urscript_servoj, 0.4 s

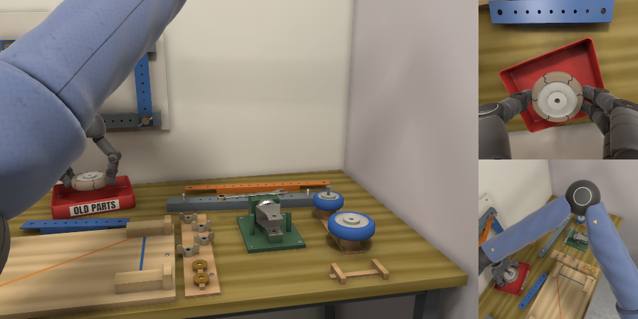R joints -46 143 40 103 -64 28 76, 772 -341 70, -1 -1 -100, 34 94 -1, 84, tips 0 -56 177, 15 50 178, -15 50 178. Torso joints 467. Base. Camera -316 -415 434, 91 -28 -30, -30 -96 -2
servoj([-0.7996, 2.4874, 0.6894, 1.7903, -1.1138, 0.4968, 1.3289])
rq_move(115)
set_thumb([0.000, -0.056, 0.177])
set_index([0.015, 0.050, 0.178])
set_middle([-0.015, 0.050, 0.178])
set_torso([0.467])
set_base([0.000, 0.000, 0.0000])

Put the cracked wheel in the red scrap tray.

servoj([-0.8391, 2.4764, 0.6789, 1.8067, -1.0761, 0.4527, 1.3461])
rq_move(140)
set_thumb([0.000, -0.034, 0.175])
set_index([0.015, 0.033, 0.176])
set_middle([-0.015, 0.032, 0.176])
set_base([0.000, 0.000, 0.0002])
